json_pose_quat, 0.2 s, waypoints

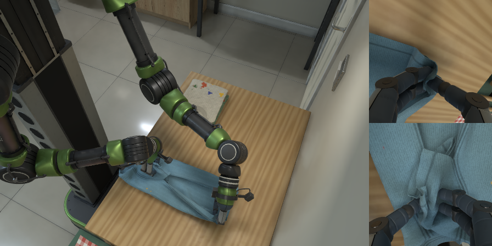R 299 -10 804, 0 0 -100, -3 -100 0, 20, tips 0 -18 145, 12 19 146, -12 19 147. L 591 -97 839, 1 -30 -95, 34 -89 29, 0, tips 0 3 140, 12 -6 145, -12 -8 145. Base. Camera 642 -437 1805, -26 53 -81, 90 44 -1
{"right": {"position": [0.299, -0.010, 0.804], "rotation": [0.001, 1.000, -0.013, 0.001], "gripper": 0.020, "thumb": [0.000, -0.018, 0.145], "index": [0.012, 0.019, 0.146], "middle": [-0.012, 0.019, 0.147]}, "left": {"position": [0.591, -0.097, 0.839], "rotation": [0.153, 0.973, 0.173, -0.024], "gripper": 0.000, "thumb": [0.000, 0.003, 0.140], "index": [0.012, -0.006, 0.145], "middle": [-0.012, -0.008, 0.145]}, "base": [0.000, 0.000, 0.000]}

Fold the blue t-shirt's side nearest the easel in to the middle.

{"right": {"position": [0.299, -0.010, 0.803], "rotation": [0.000, 1.000, -0.013, 0.001]}, "left": {"position": [0.593, -0.084, 0.841], "rotation": [0.183, 0.970, 0.159, -0.026], "thumb": [0.000, -0.016, 0.128], "index": [0.012, 0.013, 0.135], "middle": [-0.012, 0.011, 0.135]}}
